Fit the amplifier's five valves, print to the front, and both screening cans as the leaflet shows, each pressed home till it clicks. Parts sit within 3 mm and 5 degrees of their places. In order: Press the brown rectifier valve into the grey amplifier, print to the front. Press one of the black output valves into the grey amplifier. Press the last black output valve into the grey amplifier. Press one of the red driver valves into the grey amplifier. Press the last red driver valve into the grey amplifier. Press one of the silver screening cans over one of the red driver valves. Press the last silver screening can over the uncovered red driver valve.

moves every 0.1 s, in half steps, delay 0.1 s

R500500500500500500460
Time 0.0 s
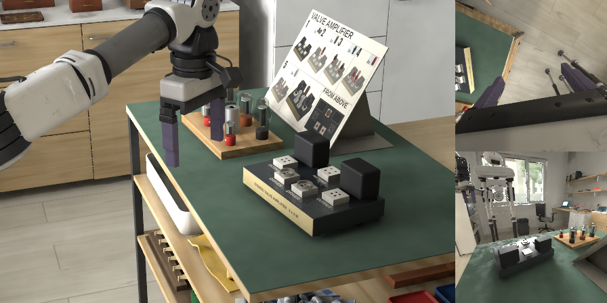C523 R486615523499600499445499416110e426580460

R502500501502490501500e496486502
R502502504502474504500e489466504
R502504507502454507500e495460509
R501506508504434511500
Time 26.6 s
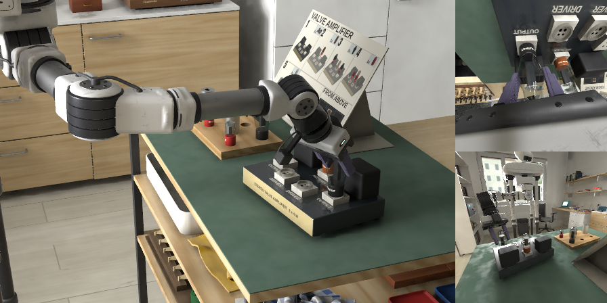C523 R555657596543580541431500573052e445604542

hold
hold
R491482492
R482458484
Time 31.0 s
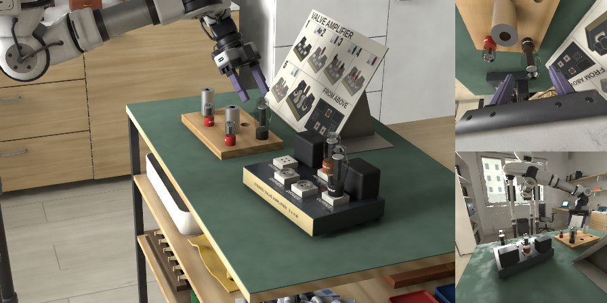C523 R518657693543582462566500575067e484577631

R528570474
R521552481
R512526489
hold
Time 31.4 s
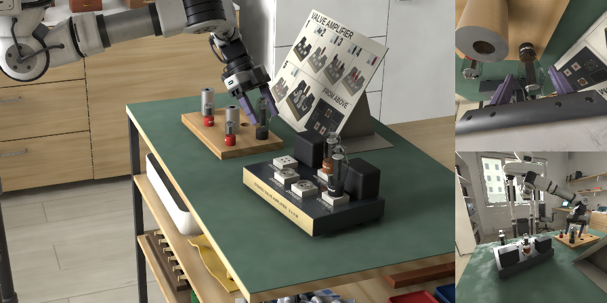C523 R522669689543582462567500574067e485583630

hold
R500500500500500500460
R500500500500500500460
R500500500500500500460
hold
R500500500500500500460
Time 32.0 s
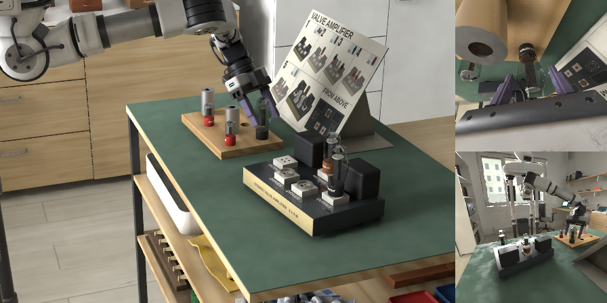C523 R523669689543582462567500574053e485583630

R500500500500500500460
R500500500500500500490
R500500500500500500490
R500500500500500500490
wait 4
R500480500
R497458497500496500500
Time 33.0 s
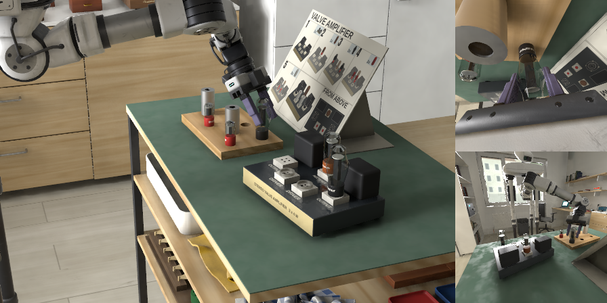C523 R522669689543582462567500574046e485582629

R487444481501482498500
R476444458498464499500
R470452431498448499500e488464373
R471462414499440502500e484498338
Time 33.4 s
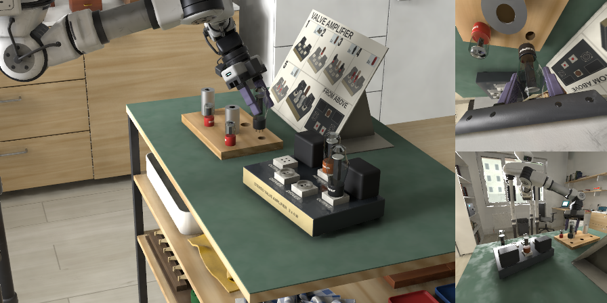C523 R519657683550582470552499585046e483573614

R482472405499438502500e467504324
R493478404498436499500e448510325
R507484406498436499500e430508331
R520488409500436500500e412500345
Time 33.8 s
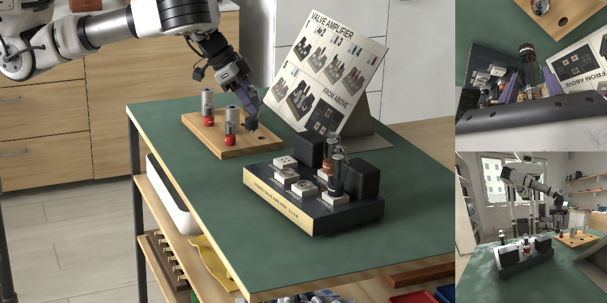C523 R516652664558582495509500600046e473574578

R536492412500436500500
R546496416497436500500
R555500424497438500500
R559504438500442500500
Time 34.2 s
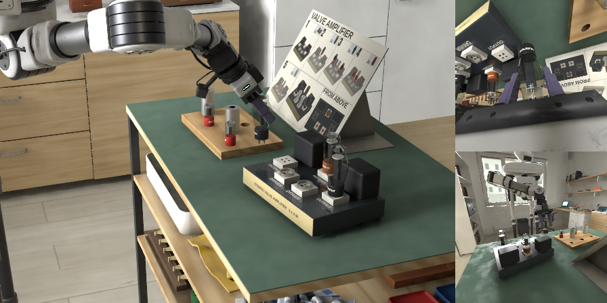C523 R524651647553582520464500593046e456572555

R551508457501454498500
R535508475500468497500
R515506489498484499500
R505502497498494499500
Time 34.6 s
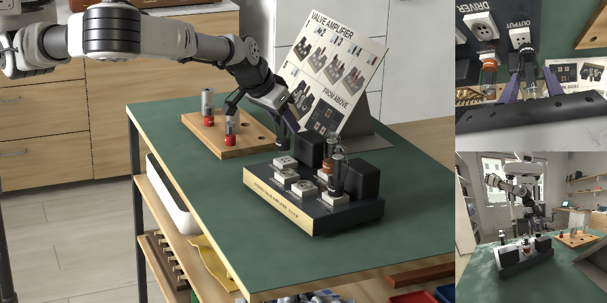C523 R533652639546582535439500579046e452575551

hold
hold
hold
R500504497500500503500
R501508496
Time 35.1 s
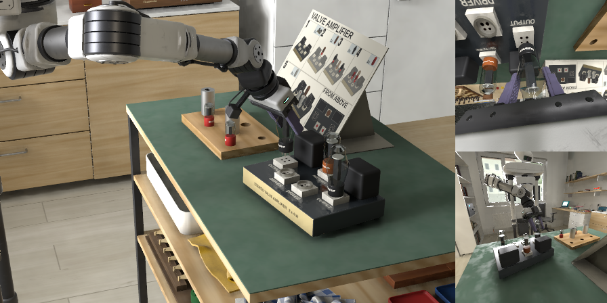C523 R533652639545582536438501578046e452575551

R501510496
R500510500
R500512500500502500500
R500512500
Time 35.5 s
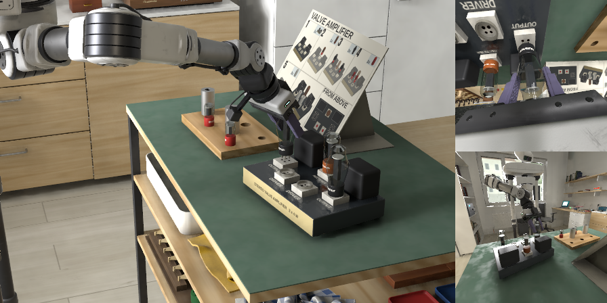C523 R533654638544582536438500578046e453576551

R500512500
R500512500
R500512500
R500510500
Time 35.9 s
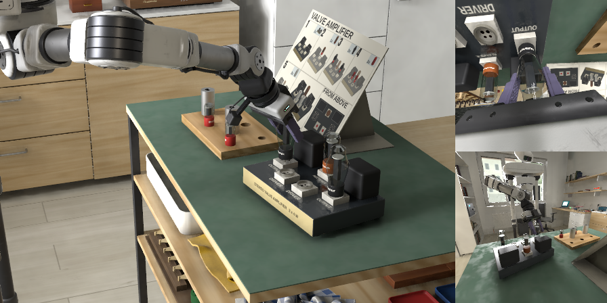C523 R533657638545582535438500579046e453578551

R500510500
R500510500
R500512500
hold
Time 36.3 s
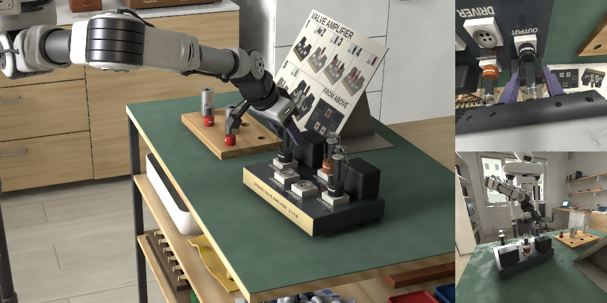C523 R533658638545582535438500579046e454578551

hold
R500504500
R500498500
hold
hold
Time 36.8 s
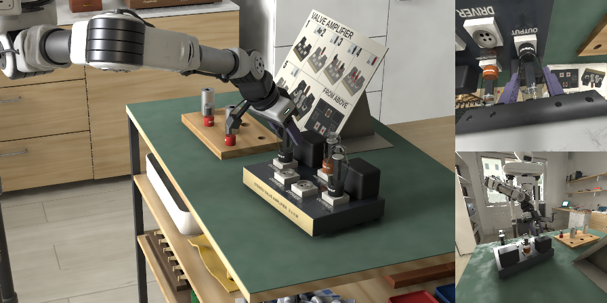C523 R533658638545582535438500579046e453578551

hold
hold
R500500500500500500516
R500502500
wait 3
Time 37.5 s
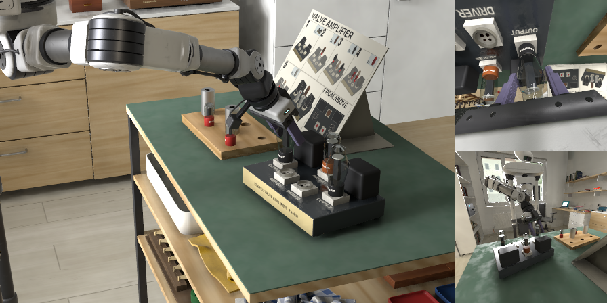C523 R533658638545582535438500579061e454578551

hold
R490480494
R479456484
R468428475e452462479
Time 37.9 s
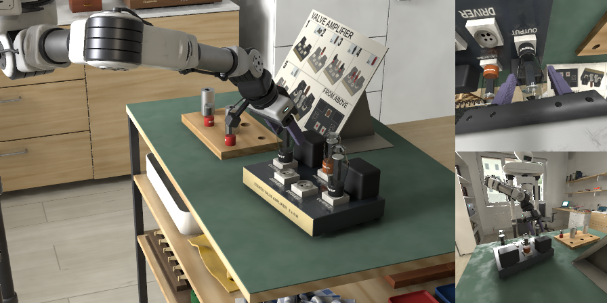C523 R531654637545582535438500579062e451575550

R463418476e444478470
R459436496499508502500e461494477
R455466525499520502497e494508492
R446494562499532502500e531502519
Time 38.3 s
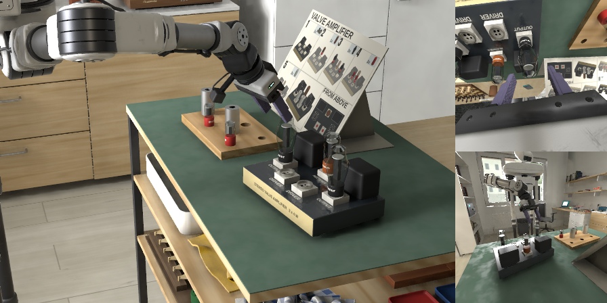C523 R523641636547583532444500583062e443573546

R438512590500538503500e566502546
R434526604500540503500e591508569
R434532607500540503500e604508590
R437538607499540502489e612510618
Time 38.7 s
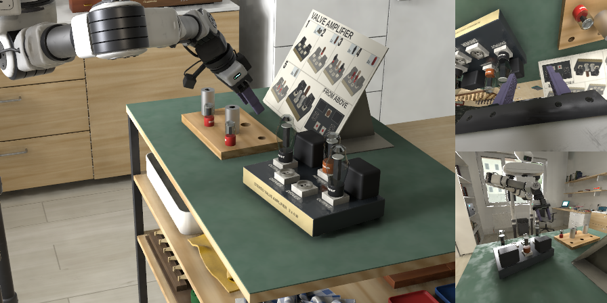C523 R510646655552583518468500595059e460574559

R440542606499540502500e611520638
R445548603502540501500
R453554594502538501500
R472554569500530503500
